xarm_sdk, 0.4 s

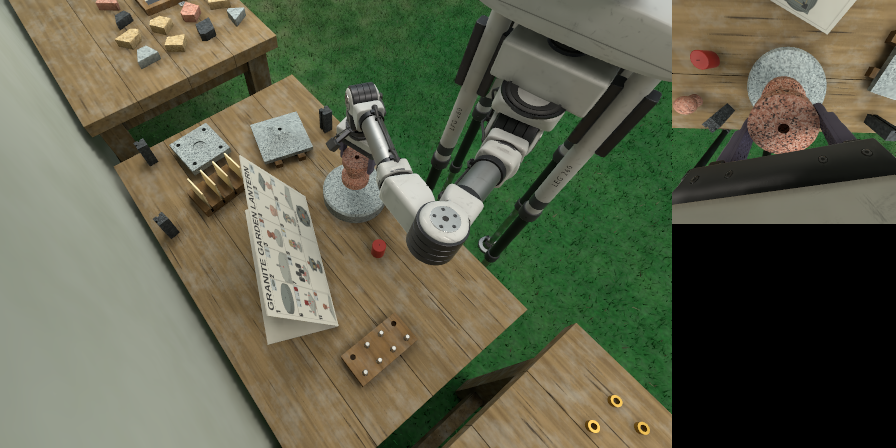R 403 -300 195, 0 0 -100, 1 -100 0, 80. Base. Camera 937 48 1042, -36 -29 -89, -62 79 0
arm.set_servo_cartesian([402.9, -299.6, 195.4, 179.9, -0.2, 0.3])
arm.set_gripper_position(617)
base.move(0.0, 0.0, 0.0)

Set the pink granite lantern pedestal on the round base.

arm.set_servo_cartesian([391.5, -305.0, 162.0, 179.9, 0.0, 0.3])
arm.set_gripper_position(539)
base.move(-0.2, 0.0, 0.0)
